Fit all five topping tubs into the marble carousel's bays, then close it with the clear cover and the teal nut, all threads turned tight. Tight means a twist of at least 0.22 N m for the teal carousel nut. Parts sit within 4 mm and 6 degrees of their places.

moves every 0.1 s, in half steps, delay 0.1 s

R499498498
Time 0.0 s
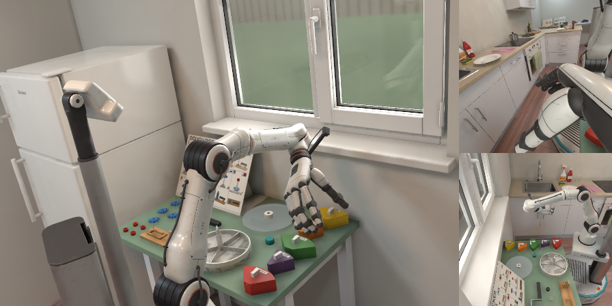C520 R548671548549572450438489423137t521485675i530648677m506649678r482650673l460647646e469611531

Ri499500500m500498500
Ri497500500m500473498r500485502l500497502
Ri494500500m501437479r501441491l502469509
Ri493500499m502423446r502417458l509424494
Rm503446439r503431425l510414454
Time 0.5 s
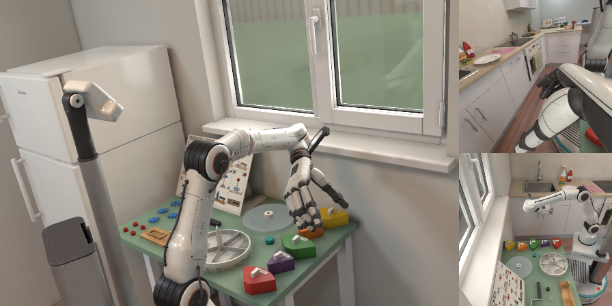C520 R548671548549572450438489423118t521484675i525648677m506599666r483606670l462625654e469611531

Rm502478458r502469435l506447436
Rm501496484l501487452
Rm500499491r501500492l499502479
Rr501500497l501501493
R498496496l501500497
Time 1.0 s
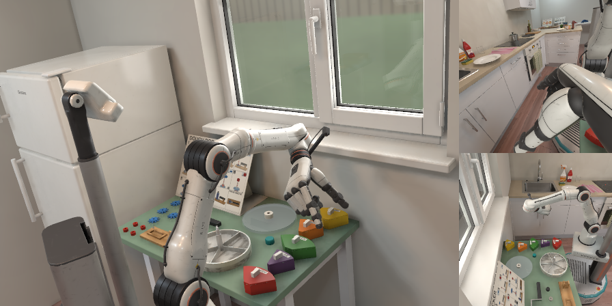C520 R548671548549572450438489423097t521484675i522643678m509562608r486557595l469555588e469611531

R498488496l501500498e499488498
R499476498m500500499e500476500
R499466498e500466500
R499458498e500462500
R498448496e499458498
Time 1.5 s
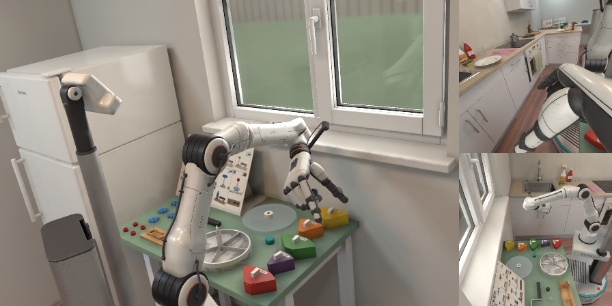C520 R548665548549572450438489423097t521484675i522643678m509562605r486557594l470555585e469607531

R498450496e499458498
R499454498e500460500
R501456497e500460500
R501462497e500462500
R498460496e500462500
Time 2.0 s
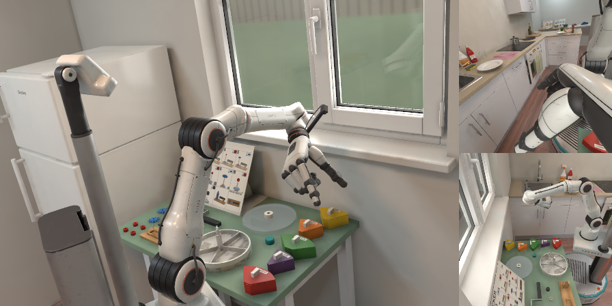C520 R548652548549572450438489423097t521484675i522643678m509562605r486557594l470555585e469595531

R498460496e500460500
R499458498e500460500
R499458498e500460500
R499460498e500460500
R498460496e500460500
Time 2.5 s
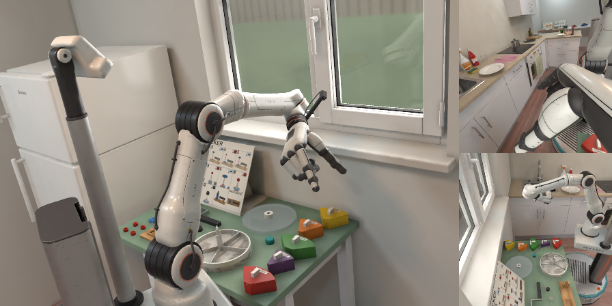C520 R548641548549572450438489423097t521484675i522643678m509562605r486557594l470555585e469584531

R498460496e500460500
R498456496e500460500
R499460498e500460500
R499458498e500460500
R498460496e500460500
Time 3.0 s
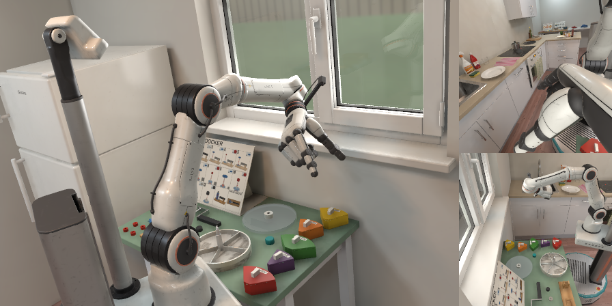C520 R548630548549572450438489423097t521484675i522643678m509562605r486557594l470555585e469573531

R498460496e500460500
R500464496e501460502
R501474497e501464502
R499486498e501478502
hold
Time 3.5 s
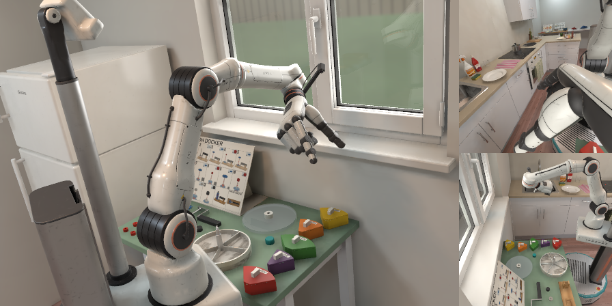C520 R549621548549572450438489423097t521484675i522643678m509562605r486557594l470555585e469562531

R498498496
hold
hold
hold
B497502500
B487507500
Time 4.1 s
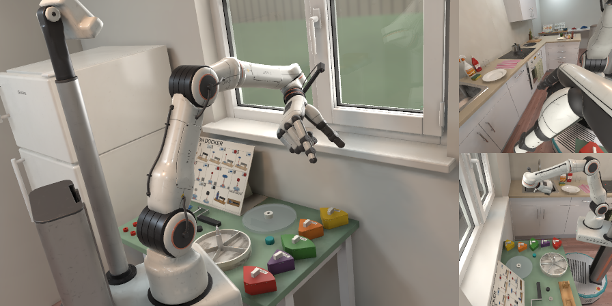C520 R548621548549572450438489423097t521484675i522643678m509562605r486557594l470555585e469562531

B472513500
B460519501
R492494497 B456521501
B459520500
B467516500
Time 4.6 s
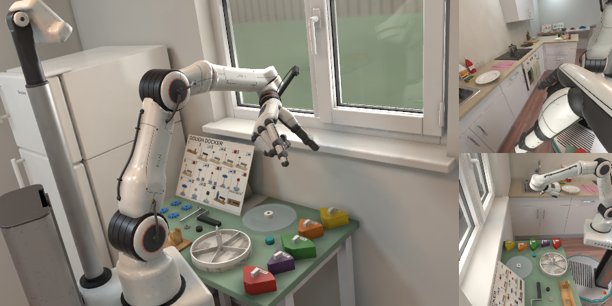C520 R527621548549572450438489423097t521484675i522643678m509562605r486557594l470555585e451561531

B480510500
hold
hold
hold
hold
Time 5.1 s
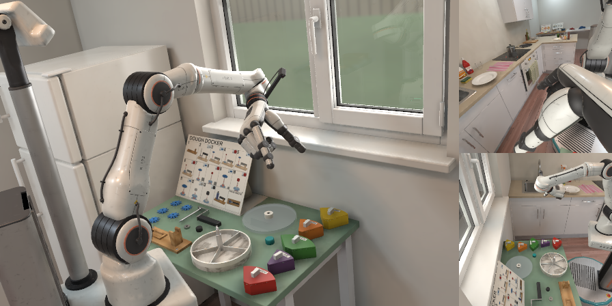C520 R521621547549572450438489423097t521484675i522643678m509562605r486557594l470555585e441561531

hold
R501496506508500503500t500505501i500497500
R505496515519500506500t500510501i500491500
R509496522529498508500t500514501i500492500
R510494529533498508500t500513500i500494498
